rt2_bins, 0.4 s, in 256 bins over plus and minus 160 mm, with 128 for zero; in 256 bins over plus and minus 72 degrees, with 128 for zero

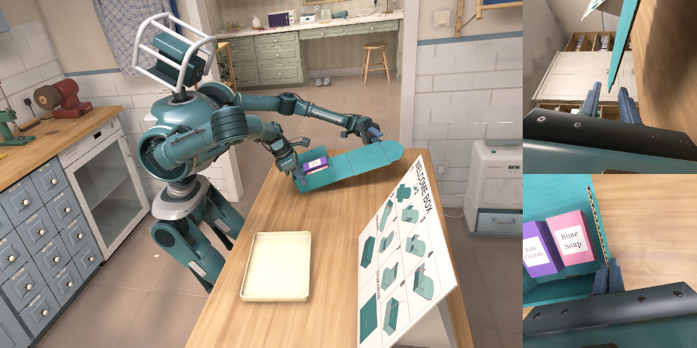R 423 -40 933, 40 9 -91, 22 -98 0, 2. L 677 205 966, 50 -87 7, 24 7 -97, 30. Base. Camera 658 -1138 1607, -29 83 -49, 96 25 -15

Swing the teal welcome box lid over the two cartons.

0 128 128 128 128 128 128 254 139 110 129 128 129 128 255 128 128 128
